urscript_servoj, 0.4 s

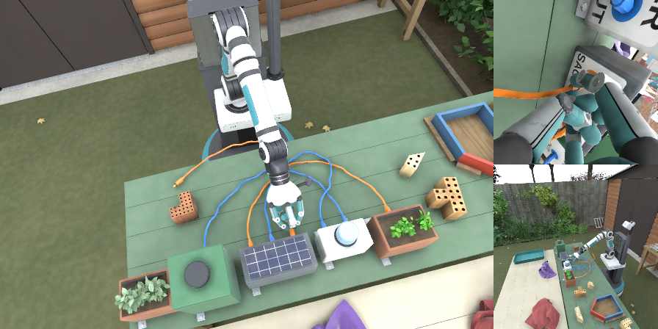R joints -8 8 111 -15 13 53, 702 81 57, 74 5 -67, 58 -55 60, 29, tips 0 30 95, 7 -8 147, 16 22 108, -10 4 147, 16 4 113. Torso joints 428. Base. Camera 986 -10 1028, -48 -1 -88, 16 98 -10
servoj([-0.1456, 0.1384, 1.9438, -0.2543, 0.2238, 0.9295])
rq_move(209)
set_thumb([0.000, 0.030, 0.095])
set_index([0.007, -0.008, 0.147])
set_middle([0.016, 0.022, 0.108])
set_ring([-0.010, 0.004, 0.147])
set_little([0.016, 0.004, 0.113])
set_torso([0.428])
set_base([0.000, 0.000, 0.0000])

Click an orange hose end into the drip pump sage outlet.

servoj([-0.1416, 0.1493, 1.9353, -0.2634, 0.1970, 0.9398])
rq_move(232)
set_thumb([0.000, 0.028, 0.100])
set_index([-0.004, 0.002, 0.138])
set_middle([0.016, 0.022, 0.109])
set_ring([0.001, -0.003, 0.140])
set_little([0.019, 0.006, 0.107])
